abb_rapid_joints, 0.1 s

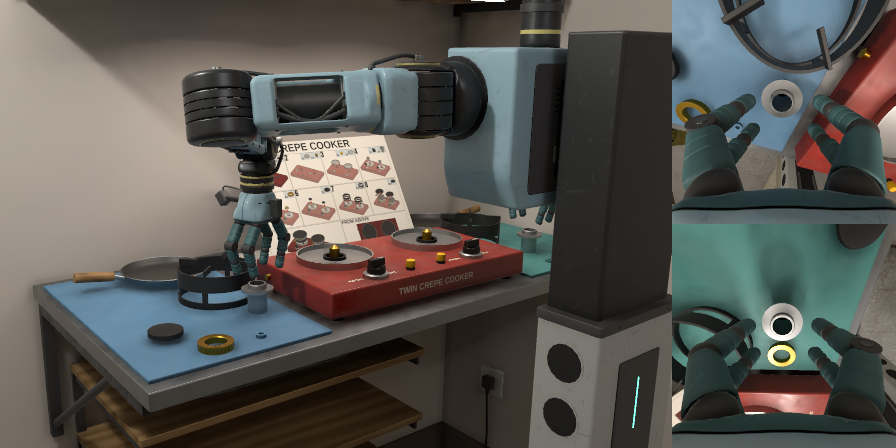R joints 50 93 -66 114 -94 75 21, 370 -428 99, -1 1 -100, -100 -1 0, 57, tips 19 -37 131, 19 36 131, -19 37 131, -19 -36 131. L joints 89 74 -104 119 -98 76 -24, 399 301 98, 0 0 -100, 35 -94 0, 58, tips 19 37 131, 19 -37 131, -19 -37 131, -19 36 131. Torso joints 714. Base. Camera -664 938 464, 77 -59 -23, -60 -80 1
T_ROB_R: MoveAbsJ [50.4,93.1,-66.5,113.9,-94.4,74.6,21.1], vmax, fine, tool0;
T_ROB_R: g_MoveTo 57.2;
T_ROB_R: Set_thumb [18.7,-37.0,131.3];
T_ROB_R: Set_index [18.6,36.4,131.3];
T_ROB_R: Set_middle [-18.6,36.6,131.3];
T_ROB_R: Set_ring [-18.6,-36.2,131.5];
T_ROB_L: MoveAbsJ [88.8,74.5,-104.4,118.9,-98.0,76.5,-23.9], vmax, fine, tool0;
T_ROB_L: g_MoveTo 58.2;
T_ROB_L: Set_thumb [18.6,37.3,131.3];
T_ROB_L: Set_index [18.6,-37.1,131.1];
T_ROB_L: Set_middle [-18.6,-36.7,131.1];
T_ROB_L: Set_ring [-18.6,36.3,131.3];
Set_torso [714.0];
Set_base [0.0,0.0,0.0];

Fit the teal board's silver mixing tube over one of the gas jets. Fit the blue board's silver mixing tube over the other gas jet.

T_ROB_R: MoveAbsJ [50.1,93.1,-66.7,113.4,-94.9,74.1,20.8], vmax, fine, tool0;
T_ROB_R: g_MoveTo 57.5;
T_ROB_R: Set_thumb [18.7,-36.6,131.2];
T_ROB_R: Set_index [18.6,36.8,131.3];
T_ROB_R: Set_middle [-18.6,36.4,131.6];
T_ROB_R: Set_ring [-18.6,-36.5,131.5];
T_ROB_L: MoveAbsJ [88.6,74.6,-104.4,118.5,-98.3,76.4,-24.8], vmax, fine, tool0;
T_ROB_L: g_MoveTo 59.2;
T_ROB_L: Set_thumb [18.6,37.5,131.4];
T_ROB_L: Set_index [18.6,-37.4,131.1];
T_ROB_L: Set_middle [-18.6,-36.3,130.8];
T_ROB_L: Set_ring [-18.6,36.7,131.3];
Set_base [-0.2,-0.1,0.0];
